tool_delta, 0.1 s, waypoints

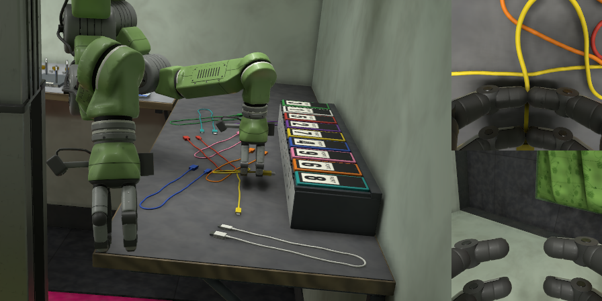R -116 393 715, 12 91 -39, -10 40 91, 26, tips 18 -21 130, 18 21 130, -18 21 130, -18 -21 131. L 103 501 1349, 4 100 1, 4 -1 100, 0, tips 18 7 131, 18 -7 131, -18 -8 130, -18 7 130. Base. Camera 523, 3 31 95, 100 -8 0

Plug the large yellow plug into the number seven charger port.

R500499499500500500499t500500500i500500500m500500500r500500500 L499499502500500500500t500496497i500507496m500506497r500494497 B500500500
